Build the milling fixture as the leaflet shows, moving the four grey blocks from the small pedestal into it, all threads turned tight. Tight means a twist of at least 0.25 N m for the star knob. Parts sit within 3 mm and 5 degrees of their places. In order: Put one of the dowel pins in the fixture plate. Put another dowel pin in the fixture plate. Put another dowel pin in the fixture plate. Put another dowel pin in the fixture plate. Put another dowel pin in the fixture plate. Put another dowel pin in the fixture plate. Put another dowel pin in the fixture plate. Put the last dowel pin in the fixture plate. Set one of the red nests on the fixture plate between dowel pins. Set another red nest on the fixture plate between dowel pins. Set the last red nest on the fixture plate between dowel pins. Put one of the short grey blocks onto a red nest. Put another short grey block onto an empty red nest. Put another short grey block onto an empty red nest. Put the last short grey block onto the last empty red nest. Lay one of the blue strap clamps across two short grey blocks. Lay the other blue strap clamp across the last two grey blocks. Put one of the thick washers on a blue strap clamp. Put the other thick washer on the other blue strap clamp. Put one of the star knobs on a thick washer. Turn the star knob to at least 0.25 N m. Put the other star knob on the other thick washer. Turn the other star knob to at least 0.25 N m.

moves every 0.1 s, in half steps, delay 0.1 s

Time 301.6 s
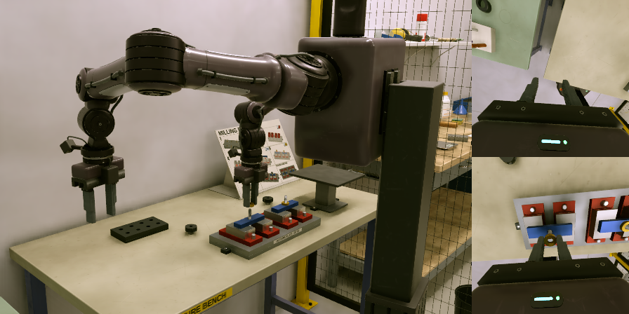C514 R514630608500600500568500573024e565529651 L427599502500600500553500585048e470509445

R504510499
R504510499
R502508502
R502508502
R502510500
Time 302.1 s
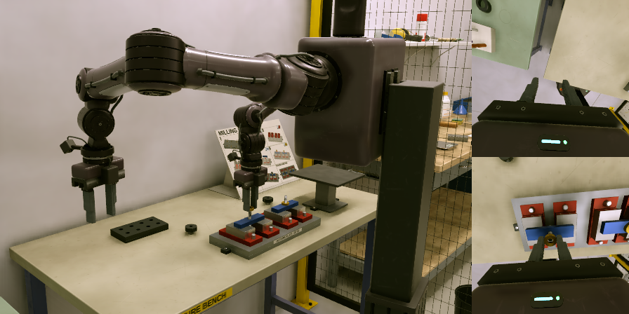C514 R514633608500600501568500573024e564530651 L427599502500600500553500585048e470509445

R502510500
R504510501
R504510501
R502510500
R502510500
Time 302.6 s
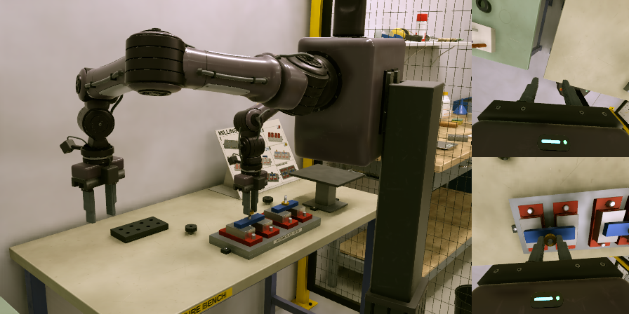C514 R514636608500600501568500573024e564532651 L427599502500600500553500585048e470509445

R502510500
R502510500
R502508502
R504508501e493500497
R504510501e493500497
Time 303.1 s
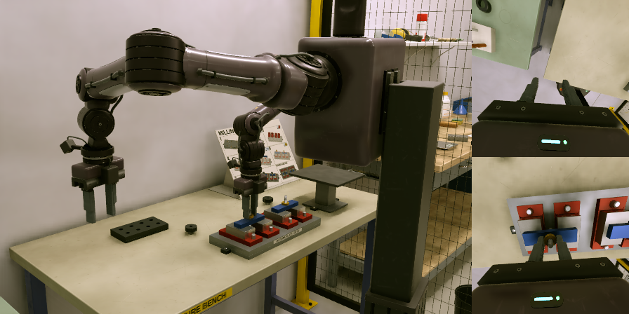C514 R514639608500600501568500573024e563533650 L427599502500600500553500585048e470510445

R502506500
R502502500
hold
hold
R502500502
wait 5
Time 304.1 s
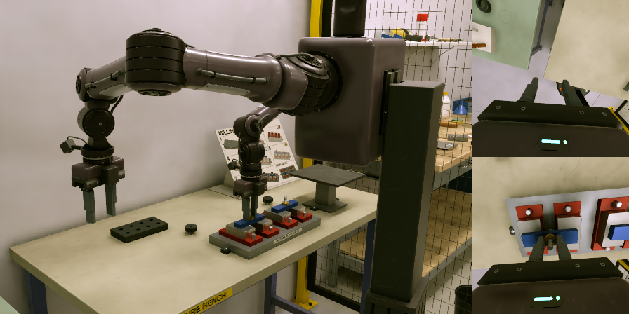C514 R514640608500600501568499573024e563533650 L427599502500600500553500585048e470509445

hold
hold
R502500500500500500534
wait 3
R504498501
hold
hold
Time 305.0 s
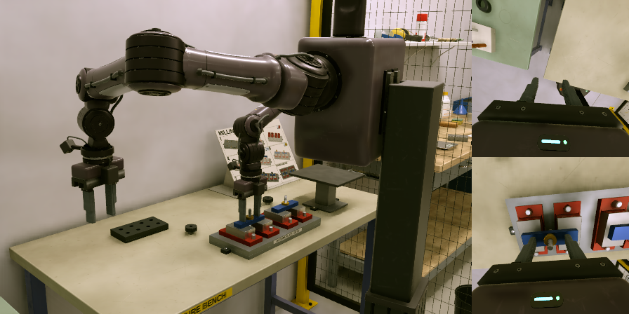C514 R514640608500600501568499573058e563533650 L427599502500600500553500585048e470510445

R502488502
R502474502
R506458511
R511444524
R513452550
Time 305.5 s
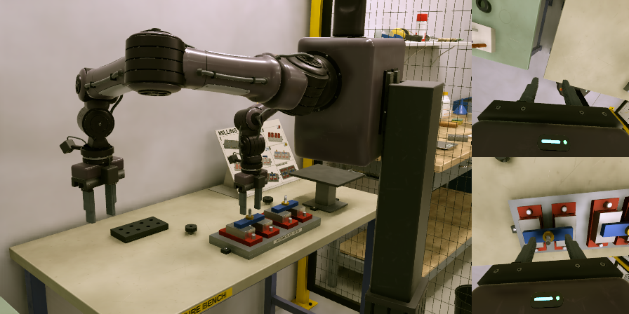C514 R515630612500600501568500573058e567529652 L427599502500600500553500585048e470510445

R521476578
R525500591e556484516
R526514595e549490511
R524522595e540498507
R523524593500502500500e538502505
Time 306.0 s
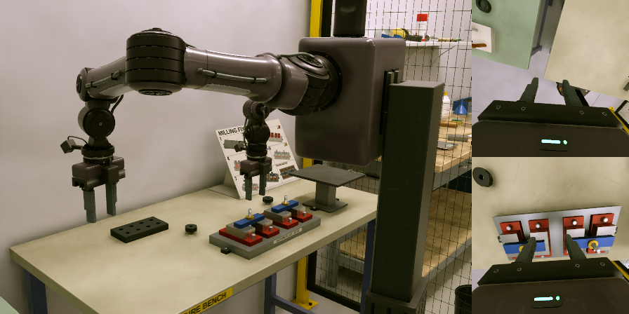C514 R520631635500600500568500573058e582526656 L427599502500600500553500585048e470510445

R523522593e529504503
R525524593500500500500e523502502
R526524595e510504500
R523522593e504506499
R525524593e500510500
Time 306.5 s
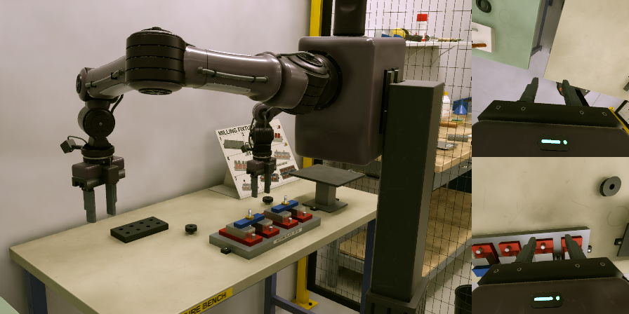C514 R527638663500600500568500573058e588526656 L427599502500600500553500585048e470509445

R525524593e492510499
R521522594
R521522594
R524526585
R520524576
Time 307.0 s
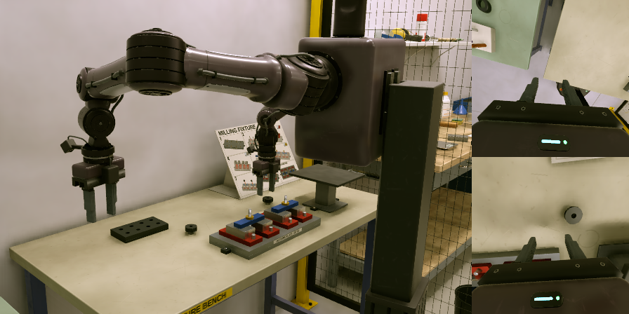C514 R533645686500600499568500573058e584530656 L427599502500600500553500585048e470510445

R515522560
R513518546
R510512531
R507508517
R505504507
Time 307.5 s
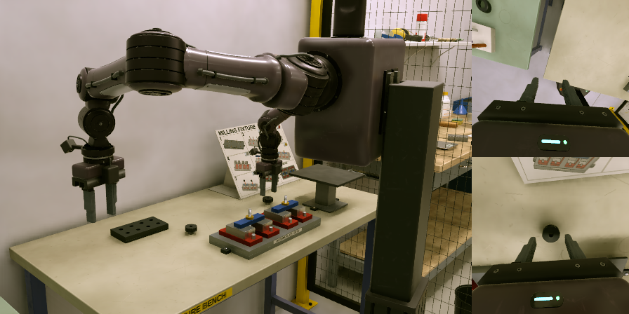C514 R536650699500600500568500573058e578536654 L427599502500600500553500585048e470510445

hold
hold
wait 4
R501498496
hold
hold
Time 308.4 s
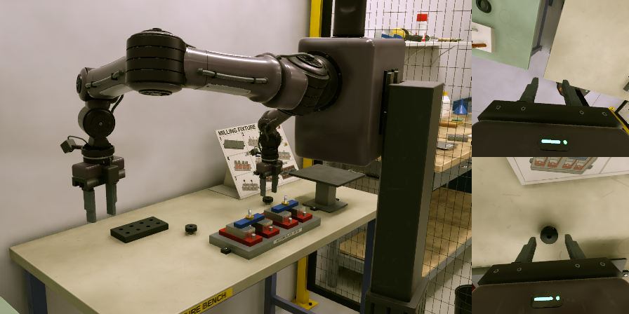C514 R535650699500600500568500573058e578536654 L427599502500600500553500585048e470510445

R500508498
R499522496
R499534494
R499536496
R502528498
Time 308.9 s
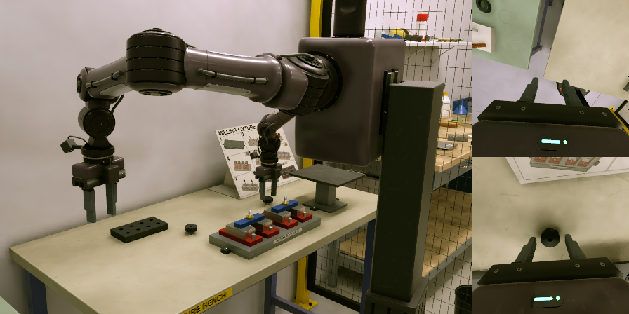C514 R535657698500600500569500573058e574541652 L427599502500600500553500585048e470510445

R502514498500500502500
R504504497
hold
hold
hold
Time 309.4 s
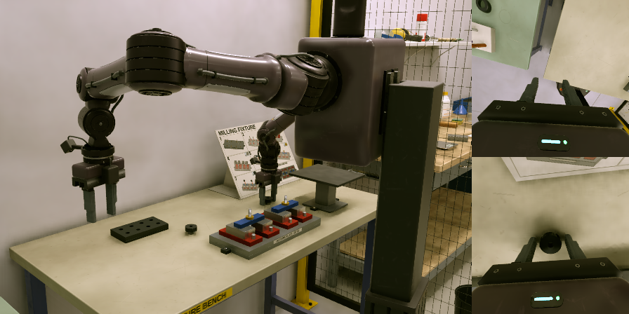C514 R535659698500600500569500573058e574543651 L427599502500600500553500585048e470510445

R502498498500500500460
R502498498500500500460
R502498498500500500460
hold
R504498497500500500460
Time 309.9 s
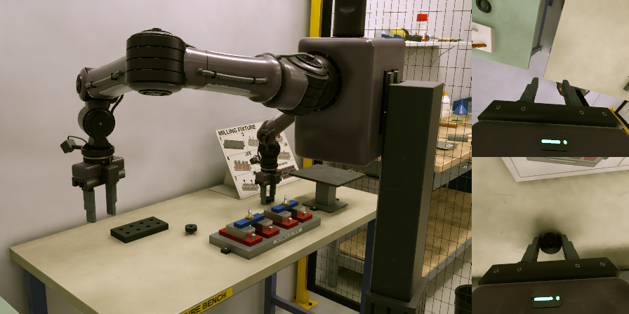C514 R535659698500600500569501573041e573543651 L427599502500600500553500585048e470510445

R504498497500500500490
R504498497500500500490
R502498498500500500490
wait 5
R504480497
R504458497e510466512
R504434497
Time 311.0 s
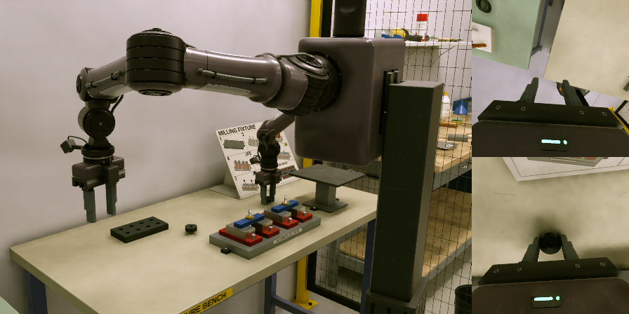C514 R535655698500600500568500573041e575539653 L427599502500600500553500585048e470509445

R504418497
R504402497
R501392496500498500500
R501394494500490500500
R504406489498474498500e519452503
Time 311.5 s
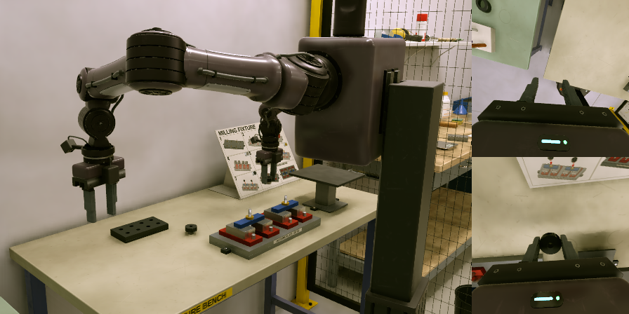C514 R535632698499600500567500574041e588524657 L428599502500600500553500585048e470509445

R506436477500442498500e518466501
R508466466500412500500e522482500
R511484461500400500500
R509490462500396500500
R509494462500396500500e516502499
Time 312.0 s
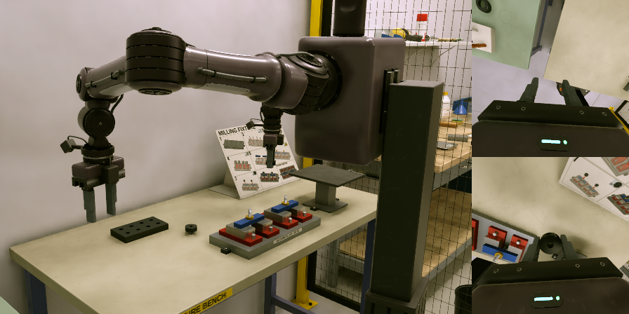C514 R537620690500600500493500600041e596517656 L427599502500600500553500585048e470509445

R509496462500396500500e516500499
R509498460500396500500e514498499
R509498460500396500500e514502499
R511502459500396500500
R509502462500396502500
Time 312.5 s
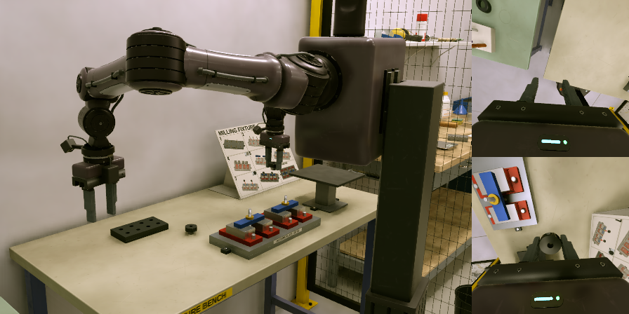C514 R539619680500600500418500558041e602518656 L427599502500600500553500585048e470509445

R509502462500396502500
R509502462500396500500
R509502462500394500500
R509502462500394500500
R509502460500396502500e510510498
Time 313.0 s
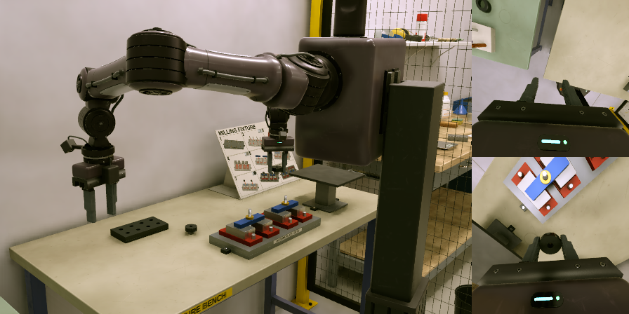C514 R541621669500600500412500453041e606518655 L427599502500600500553500585048e470509445

R509502462500396502500
R511504461500394500500
R509502462500394500500
R509504460500396500500
R509504462500396500500
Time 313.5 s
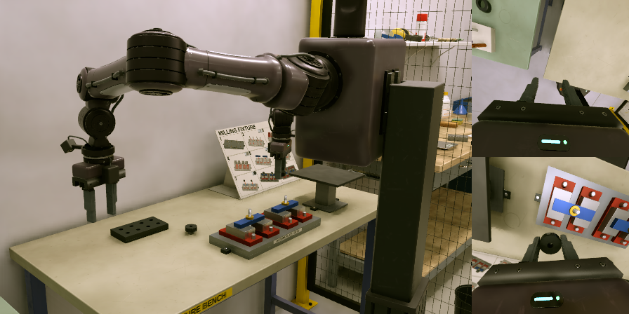C514 R543622659500600500492500400041e609520655 L427599502500600500553500585048e470510445

R509506462500396500500
R509508462500396500500
R509510462500396500500
R509510462500398500500
R510512466500404500500e498510500 Le497498505
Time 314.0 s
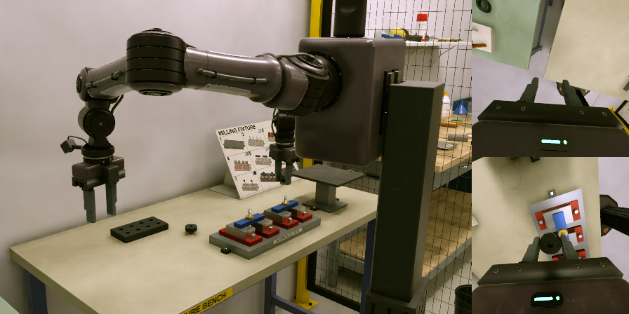C514 R545624649500600500572500431041e610520654 L427599502500600500553500585048e470510445

R508512468500414500500
R507510474500432500500
R505506481500448500500
R504504487500466500500
R504502491500480500500
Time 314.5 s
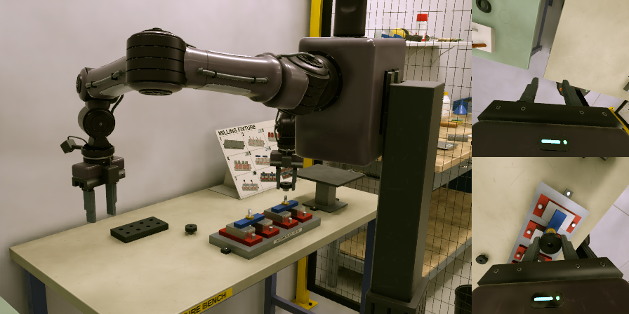C514 R546627642500600500600500493041e610522654 L427599502500600500553500585048e470510445

R503500495500490500500
hold
hold
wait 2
R502502500
R502506500
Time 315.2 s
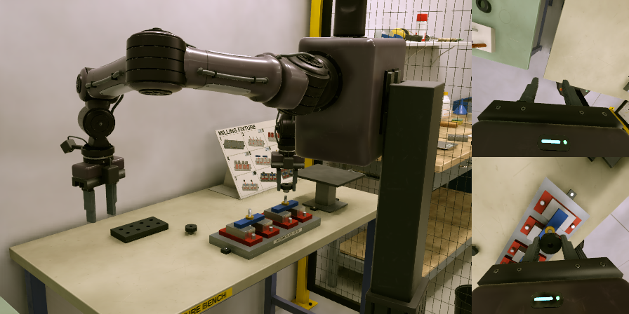C514 R546628642500600500600500497041e610522654 L427599502500600500553500585048e470510445

R502508500
R502510502
R502510502
R502510500
R502510500
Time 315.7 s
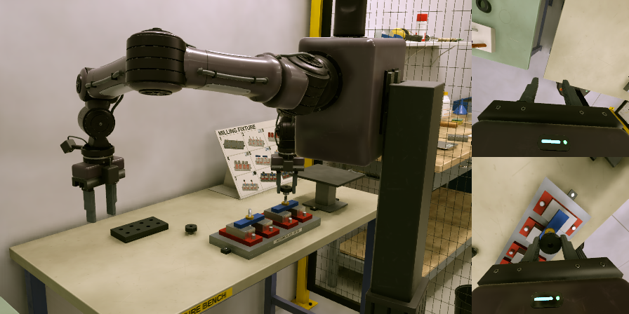C514 R546631642500600500600500497041e608523655 L427599502500600500553500585048e470510445

R502510500
R502510500
R502510500e487496505
R502510500e487494505
R502510500e489496504
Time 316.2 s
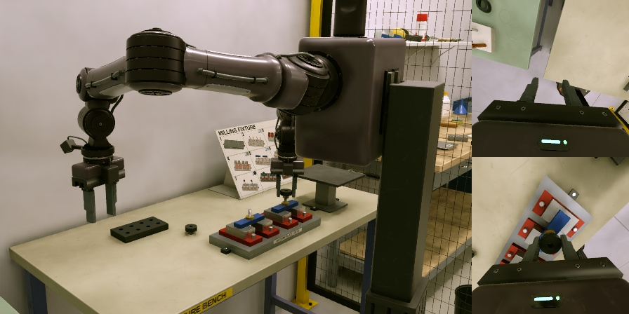C514 R546634642500600500600500497041e606523655 L427599502500600500553500585048e470509445

R504510499e489498504
R502510500e486500503
R502506500e491500504
Re490498502
hold
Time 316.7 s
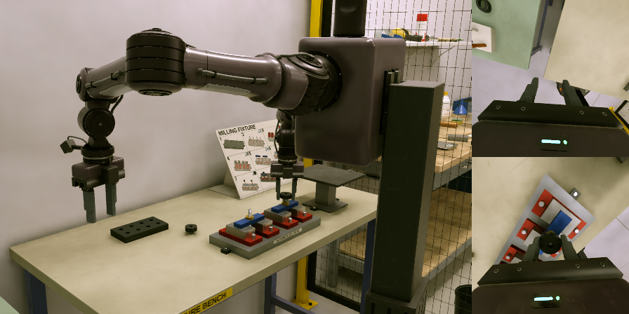C514 R546636642500600500600500497041e605522655 L427599502500600500553500585048e470510445

hold
R502502502500548500500e504512499
R502502502500596500500
R502502502500614500500
R502502502498616500500
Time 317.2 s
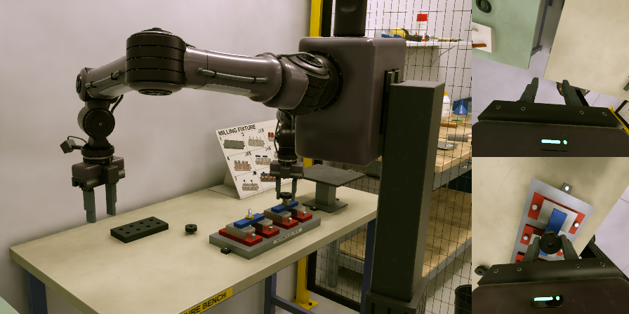C514 R546636642500600500583500444041e606524655 L427599502500600500553500585048e470509445

R502502502498616500500
R502502502500616500500e498506500
R502502502500616500500
R502502502500616500500
R502502502500618500500e494502501
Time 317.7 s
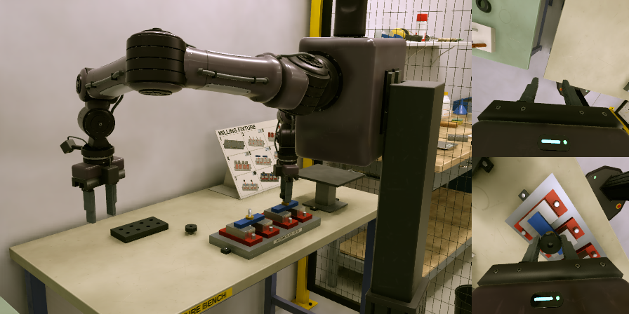C514 R546636642500600500500500400041e608526655 L427599502500600500553500585048e470510445

R502502502500618500500
R502502502498616500500
R502502502498616500500
R502502502498616500500
R502502502498616500500
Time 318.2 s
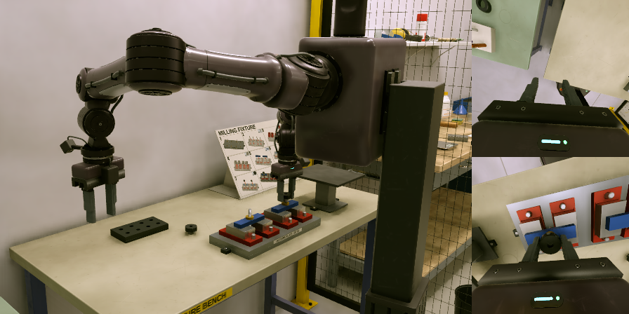C514 R546636642500600500407500464041e608527654 L427599502500600500553500585048e470509445

R502502502498616500500e494500501
R502502502500616500500
R500502502500616500500
R500502502500616500500
R502502502500616500500
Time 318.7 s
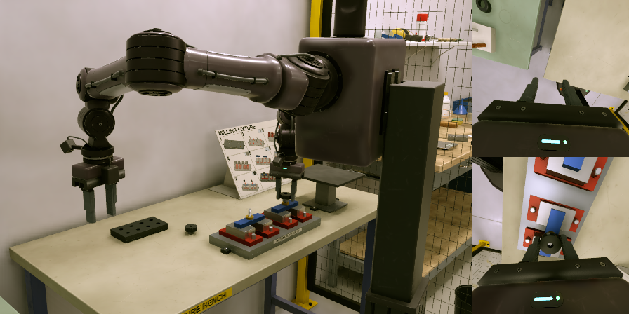C514 R546636642500600500418500558041e609528654 L427599502500600500553500585048e470510445

R502502502500618500500
R502502502500618500500e496502501
R502502502500616500500
R502502502500616500500
R502502502500608500500
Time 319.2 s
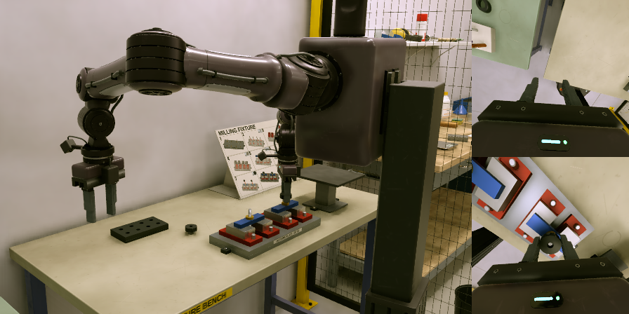C514 R546636642500600500525500597041e609529654 L427599502500600500553500585048e470509445

R502502502500568500500
hold
hold
hold
R502500500
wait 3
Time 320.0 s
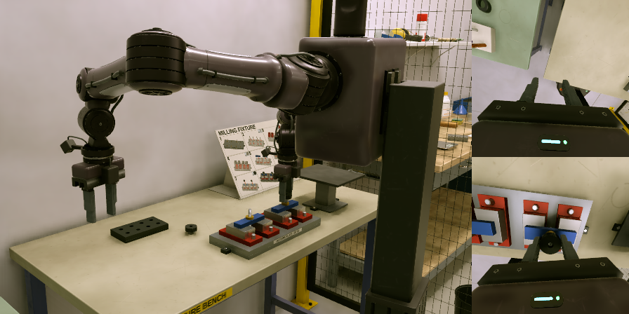C514 R546636642500600500552500585041e610530654 L427599502500600500553500585048e470509445

R502498500
hold
hold
hold
R502498500500500500512
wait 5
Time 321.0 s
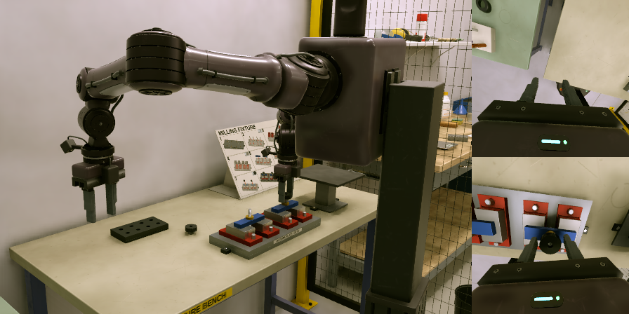C514 R546636642500600500552500585053e610530654 L427599502500600500553500585048e470509445

R502500498500490500500
R502502500500448500500
R502504502500406500500
R502502502500388500500
R502500500500386502500
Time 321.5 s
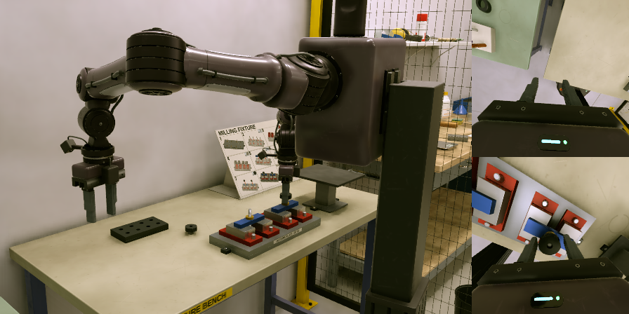C514 R546636643500600500495500600053e609530654 L427599502500600500553500585048e470509445

R502498500500386502500
R502498498500386500500e489492504
R502498498500384500500
R500498500500384502500
R502500500502386500500
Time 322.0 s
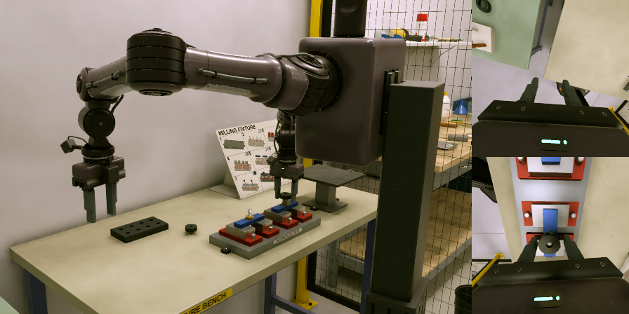C514 R546636643500600499405500532053e609529654 L427599502500600500553500585048e470510445

R502498500502386500500
R502498500500386500500
R502500500500386502500e490492502
R502500498500386502500
R502498498500386500500
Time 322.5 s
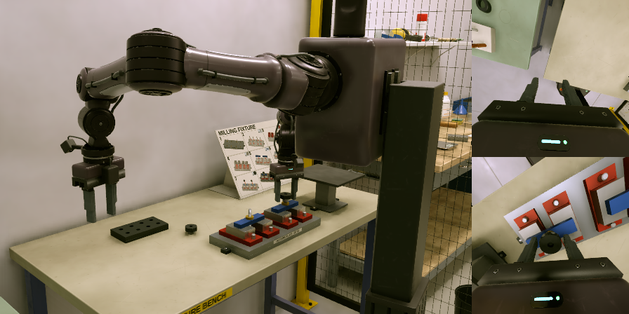C514 R546636642500600500428500431053e608527655 L427599502500600500553500585048e470510445

R504498497500386500500
R502498500500386500500
R502500500500386502500
R502500500500386502500e492494501
R502498500500386500500
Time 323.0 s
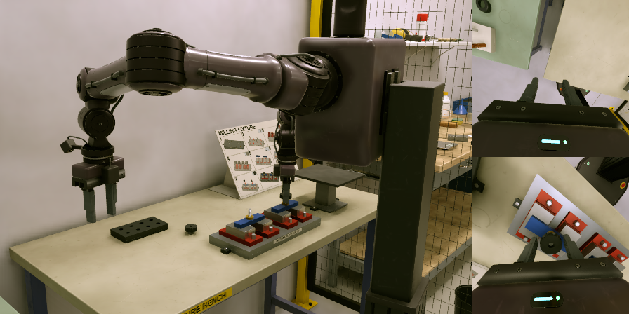C514 R546636642500600499517500401053e608526655 L427599502500600500553500585048e470509445

R502498500502384500500
R504500499500384500500
R502498500500390500500
R502498500500412502500e490492502
R502500498500432502500
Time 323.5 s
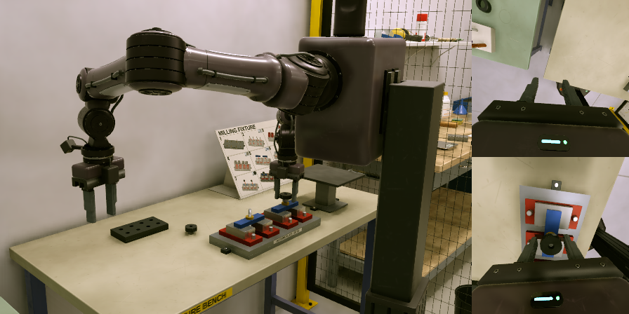C514 R546636643500600500595500467053e607525655 L427599502500600500553500585048e470510445

R502498500500440500500
R502500498500450500500e482488503
R502500500500472500500
hold
hold
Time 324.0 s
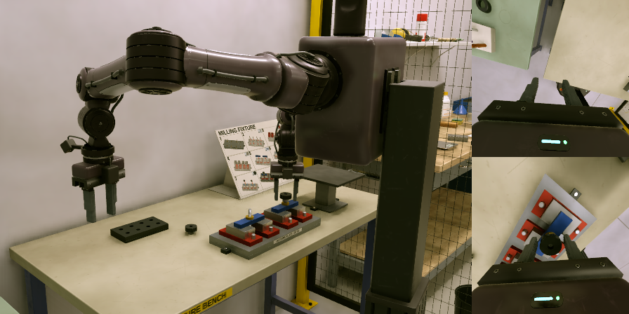C514 R546636643500600500600500497053e605523655 L427599502500600500553500585048e470509445

hold
R502498498500500500460
R502498498500500500460
R500498500500500500460
hold
R502500500500500500460
R502500500500500502490
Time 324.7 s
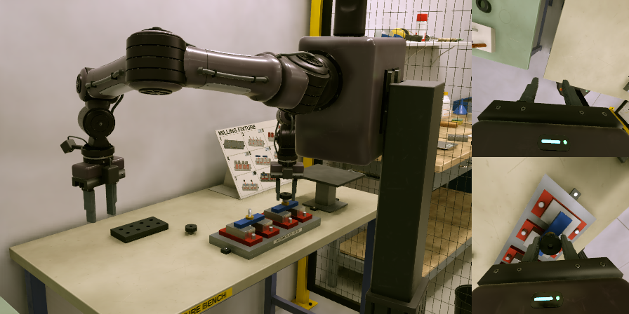C514 R546636642500600499600500497041e605523655 L427599502500600500553500585048e470509445

R502498500500514502490
R502498498500558500490
R502496498500598500500
R500496498500614500500
R500496498500614500500
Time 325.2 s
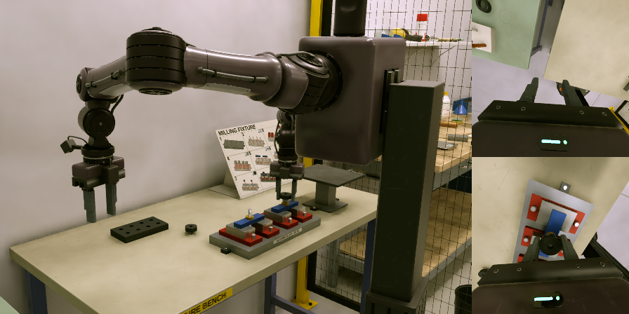C514 R546636642500600500579500439041e606525655 L428599502500600500553500585048e470509445

R500496498500614500500
R498496498500616500500
R498496498500616500500
R498496500500614500500
R498496500500614500500
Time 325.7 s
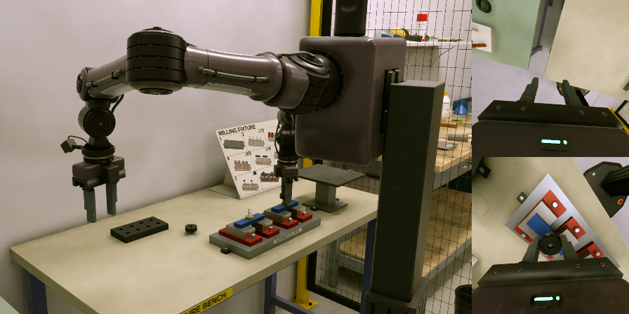C514 R546636642500600500493500400041e608527655 L428599502500600500553500585048e470509445

R498496500500616500500
R498496502500616502500e496500501
R498496502500614502500
R498496502500614500500
R499496504500616502500
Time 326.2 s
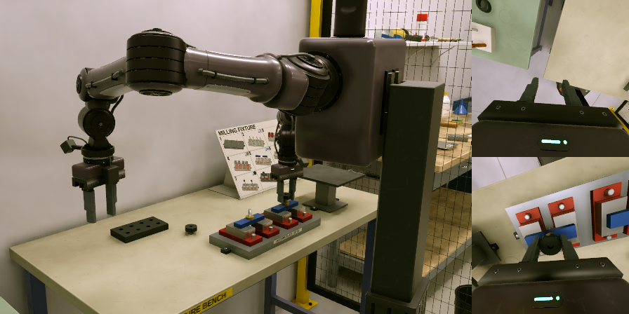C514 R546636642500600500405500469041e608528655 L427599502500600500553500585048e470510445

R499496504500616502500
R501496504500616500500
R501496504500616502500e500498500
R503496504500616502500
R503496504500614500500
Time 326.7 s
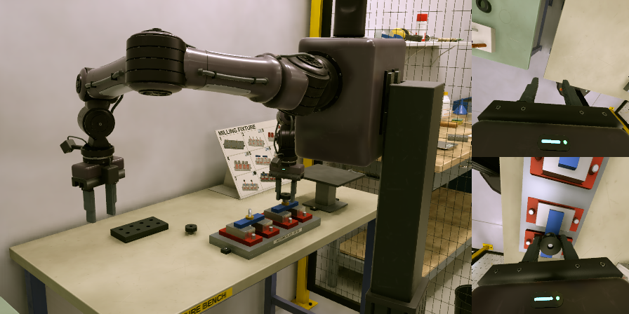C514 R546637642500600500429500571041e609529654 L427599502500600500553500585048e470509445

R503496504500614500500
R502496502500616500500
R504496501500616500500
R504496501500616500500e496500501
R504496501500602500500
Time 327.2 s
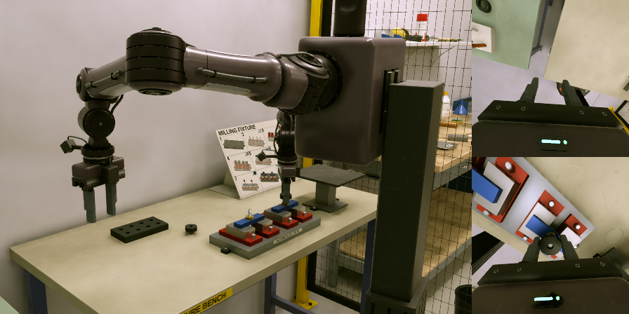C514 R545637642500600500530500595041e609530654 L427599502500600500553500585048e470509445

R504496499500556500500
R504496499500518500500
hold
hold
R504496499500498500512
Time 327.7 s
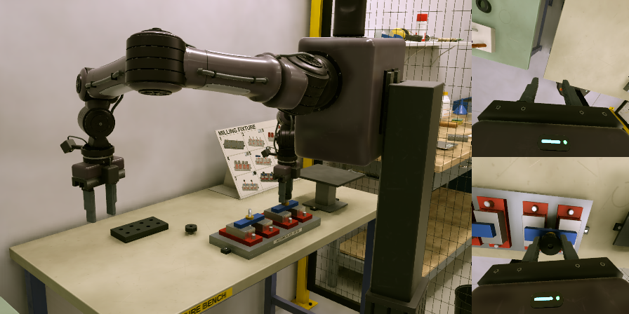C514 R546637642500600500553500585041e609530654 L427599502500600500553500585048e470510445

hold
hold
hold
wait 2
R502500498500486500500
R500500498500442500500
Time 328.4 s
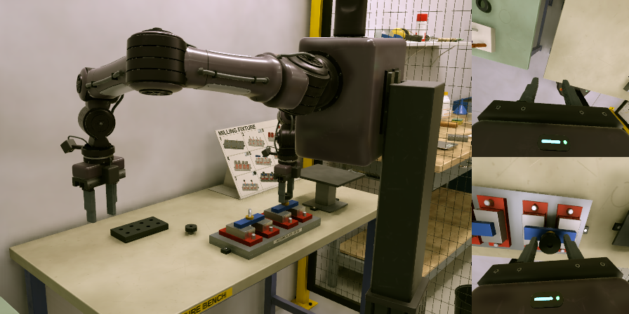C514 R546636642500600500552500586053e610530654 L428599502500600500553500585048e470509445

R502498500500402500500
R502498500500388500500
R504500499500386500500e493492503
R502500500502386500500
R500498500502386502500
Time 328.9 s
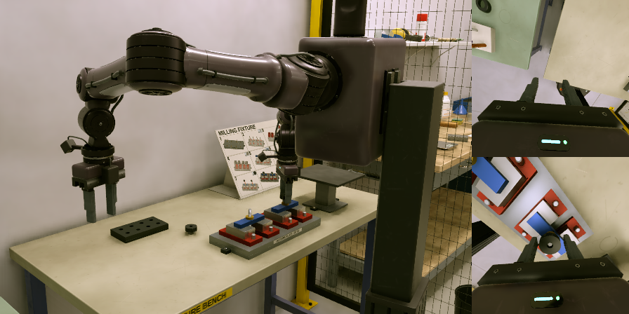C514 R546636642500600500452500588053e609529654 L427599502500600500553500585048e470509445

R502498498500386500500
R502498500500384500500
R502498500500386500500
R502498500500386500500e491492504
R502500498500386500500
